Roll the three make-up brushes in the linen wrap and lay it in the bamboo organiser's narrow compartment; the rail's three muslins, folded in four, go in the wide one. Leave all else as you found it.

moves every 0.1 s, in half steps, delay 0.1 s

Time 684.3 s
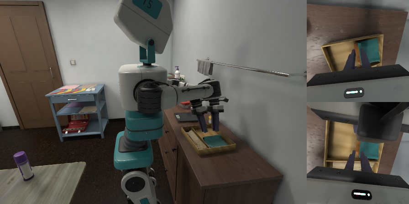C520 R586633455527592472519466408021e566546404 L605633459503594466519466408020e542568525

R492486481514512498500 L495484526505514492505
R491490469521516496500 L492486531507520491500
R490488465525520495505 L492482535507526489500
R490484465525522495500 L492478537508528487500
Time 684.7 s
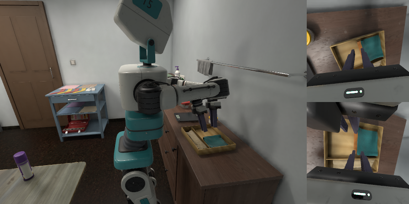C520 R584630450528595483507480402026e572542390 L604629466506595470503470405025e539565530

R492484467525522495500 L490476535510526487505
R493484471525522495500 L490478533509524489500
R495482475525522497504 L490478531509526489500
R496480479525522497500 L491476529507526489500
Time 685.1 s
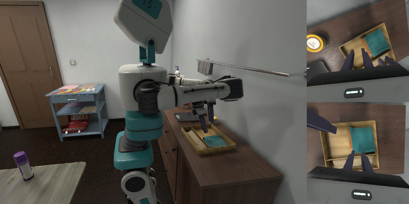C520 R582626443530595497490500401030e575539375 L602624473510596475481477405030e536562536

R498482484523520496500 L491476523507524489500
R499488492512512497500 L494486513505514494500
hold
R500500500500500500500 L502500502500500500500
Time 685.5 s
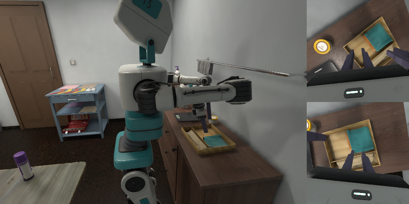C520 R582623441532595504480511403030e576538368 L600620476512597477469482407030e534560538

R500502500
hold
hold
hold
R502490496508512501500 L495490511505512494503
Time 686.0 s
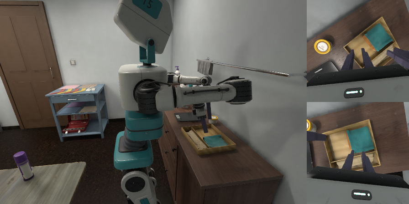C520 R582623441532595504480511403030e576538368 L601620476512597477469482407030e534560538

R503480492514524502503 L490476521507524489504
R505474492518528504500 L487470525507526489500
R507472495518528504504 L485472525507526489506
R509472493518530504500 L487472523509526489500
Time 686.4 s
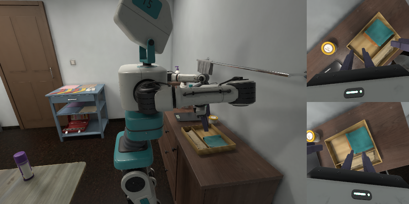C520 R583618439531595510461522411034e576537361 L598615482517597480450490414036e529557543

R509470495518530504500 L487470523509526489500
R509470495518528504500 L488470521507526489500
R508468497516528504503 L488470519507526489500
R510466497516528504500 L488468517510526487500
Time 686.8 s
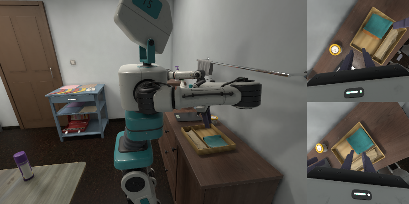C520 R585611438531594515441532425037e575537355 L595608486522596482434501425036e525554547

R512468497518528504500 L490468515510526487504
R510466497518528504500 L493468511507526489500
R510466499518528504503 L495466508507526489500
R510466499516528502500 L497458506509526489500
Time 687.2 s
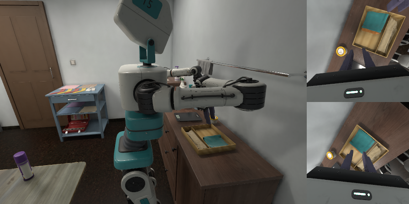C520 R587603438532592521426539445040e574536349 L594600489528595484421513441040e521551551

R510462499516528502500 L500448502511526489500
R512444503516530500500 L500434500511524487500
R516424504514530498500 L500422500511522487500
R515416506512528497500 L500418500511522487500
